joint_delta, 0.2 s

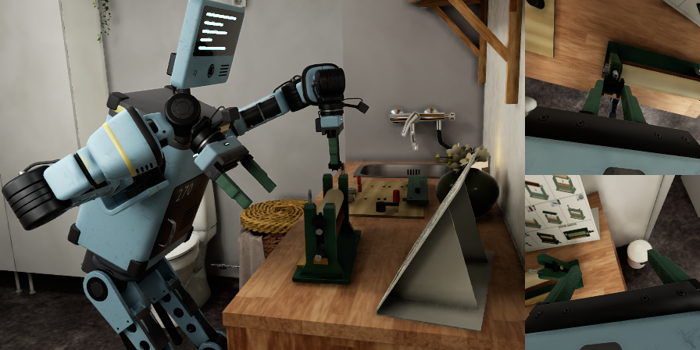R joints 144 91 -89 126 -102 79 41, 464 -442 1140, 70 -6 -71, -8 -100 0, 110. L joints 139 17 -93 82 -71 96 69, 523 53 1111, 4 -1 -100, 6 -100 1, 31. Torso joints 414. Base. Camera 779 -1350 1381, -31 93 -21, 95 30 -6

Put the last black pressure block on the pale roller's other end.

L483506492518486482508497 B500500500
